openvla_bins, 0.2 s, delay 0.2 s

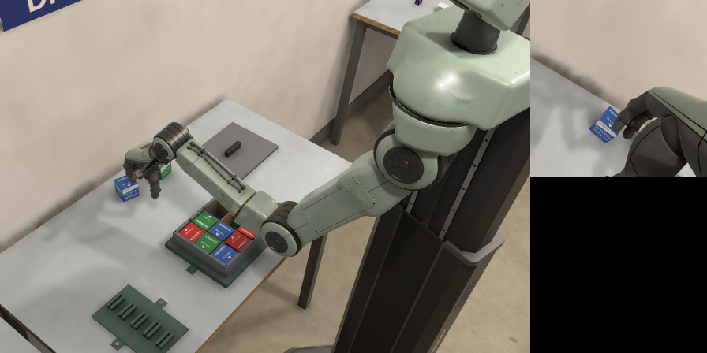R -327 21 1521, -5 71 70, -68 -54 49, 68, tips 19 13 149, 31 100 150, 8 99 150, -13 48 79. Base. Camera 1189, 9 -72 -69

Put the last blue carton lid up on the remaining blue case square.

110 122 144 125 130 133 151 128 128 128 128 128 128 128 128 128 128 128 128 128 128 128
